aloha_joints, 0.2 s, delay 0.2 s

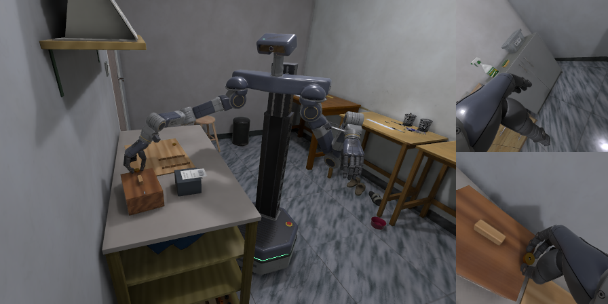R joints 46 73 -66 58 39 -71 42, 658 -434 99, 0 0 -100, 82 -57 0, 23, tips 19 27 124, 24 67 125, 0 63 125, -10 42 62, -21 40 56. L joints 99 37 -42 129 56 -99 -5, 341 419 172, 20 4 -98, -96 -17 -20, 96, tips 15 12 123, 21 -106 124, 4 -106 125, -13 -107 122, -28 -104 102. Torso joints 520. Base. Camera 1359 373 680, -81 -39 -44, -45 89 3
[1.733, 0.641, -0.737, 2.245, 0.976, -1.732, -0.086, 1.00, 0.015, 0.012, 0.123, 0.021, -0.106, 0.124, 0.004, -0.106, 0.125, -0.013, -0.107, 0.122, -0.028, -0.104, 0.102, 0.811, 1.276, -1.156, 1.014, 0.677, -1.248, 0.735, 0.24, 0.019, 0.027, 0.124, 0.024, 0.067, 0.125, 0.000, 0.063, 0.125, -0.010, 0.042, 0.062, -0.021, 0.040, 0.056, 0.520, 0.000, 0.000, 0.000]

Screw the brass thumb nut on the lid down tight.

[1.733, 0.641, -0.737, 2.245, 0.976, -1.732, -0.086, 1.00, 0.015, 0.012, 0.123, 0.021, -0.106, 0.124, 0.004, -0.106, 0.125, -0.013, -0.107, 0.122, -0.028, -0.104, 0.102, 0.811, 1.277, -1.156, 1.013, 0.677, -1.248, 0.735, 0.09, 0.010, 0.037, 0.123, 0.028, 0.054, 0.124, 0.010, 0.061, 0.124, -0.010, 0.042, 0.062, -0.021, 0.041, 0.056, 0.520, 0.000, 0.000, 0.000]
